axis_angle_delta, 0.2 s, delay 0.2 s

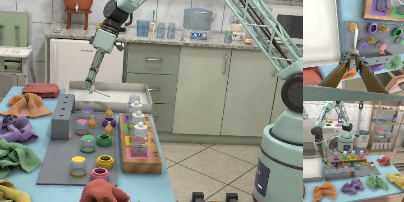R 825 -380 143, 31 25 -92, 5 96 28, 15. Base. Camera 732 1453 683, -10 -95 -31, -99 8 8

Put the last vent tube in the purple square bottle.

position: -2.9 1.7 3.8; rotation: 0.49 -0.53 0.69 17.9; gripper: 1.1
base: 0.0 0.0 0.0
